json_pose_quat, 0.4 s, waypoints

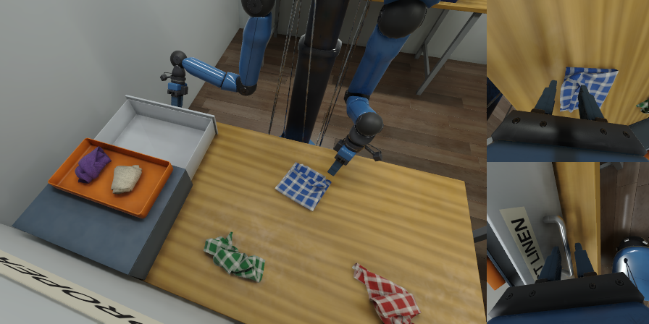R 251 -566 61, 58 2 -82, -82 -3 -58, 28. L 352 194 82, 23 -18 -96, 91 -32 27, 43. Base. Camera 909 60 885, -49 -22 -84, -35 94 -4
{"right": {"position": [0.251, -0.566, 0.061], "rotation": [0.217, -0.686, 0.662, -0.211], "gripper": 0.028}, "left": {"position": [0.352, 0.194, 0.082], "rotation": [0.138, 0.812, 0.566, 0.042], "gripper": 0.043}, "base": [0.000, 0.000, 0.000]}

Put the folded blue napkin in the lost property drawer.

{"right": {"position": [0.228, -0.567, 0.124], "rotation": [0.194, -0.666, 0.670, -0.265]}}
